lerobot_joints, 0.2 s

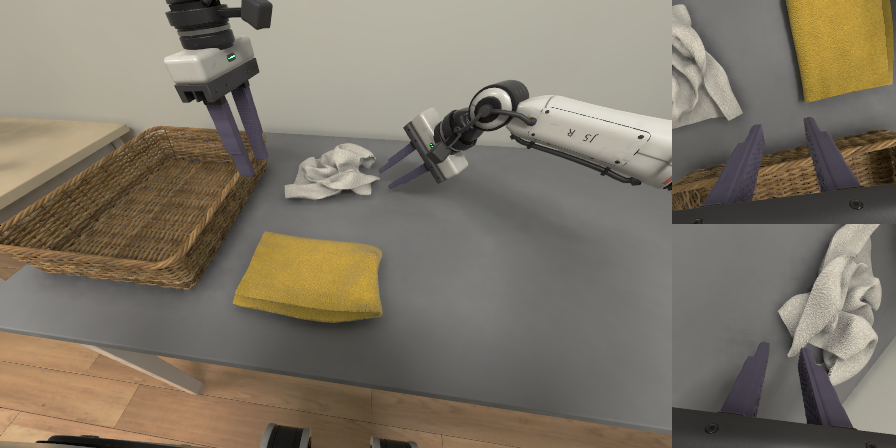R joints 93 33 -92 78 -84 52 -95, 651 -73 831, 40 47 -79, 52 59 62, 33. L joints 131 31 -123 79 -51 86 -59, 512 191 942, 0 -9 -100, -99 13 -1, 46. Torso joints 198. Base. Head 6 46. Camera 150 8 1169, 69 7 -72, 10 -100 0
{"right_j1.pos": 92.9, "right_j2.pos": 32.8, "right_j3.pos": -92.3, "right_j4.pos": 77.9, "right_j5.pos": -84.3, "right_j6.pos": 51.8, "right_j7.pos": -95.1, "right_grip.pos": 26, "left_j1.pos": 130.9, "left_j2.pos": 30.8, "left_j3.pos": -122.6, "left_j4.pos": 79.3, "left_j5.pos": -51.0, "left_j6.pos": 85.8, "left_j7.pos": -59.3, "left_grip.pos": 36, "t1.pos": 198.3, "forward.pos": 0.0, "left.pos": 0.0, "turn_left.pos": 0.0, "pan.pos": 5.6, "tilt.pos": 45.8}

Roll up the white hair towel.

{"right_j1.pos": 92.3, "right_j2.pos": 31.7, "right_j3.pos": -92.1, "right_j4.pos": 76.2, "right_j5.pos": -83.8, "right_j6.pos": 51.7, "right_j7.pos": -96.5, "right_grip.pos": 24, "left_j1.pos": 130.8, "left_j2.pos": 30.8, "left_j3.pos": -122.6, "left_j4.pos": 79.3, "left_j5.pos": -51.0, "left_j6.pos": 85.8, "left_j7.pos": -59.4, "left_grip.pos": 36, "t1.pos": 198.3, "forward.pos": 0.0, "left.pos": 0.0, "turn_left.pos": 0.0, "pan.pos": 5.6, "tilt.pos": 45.8}
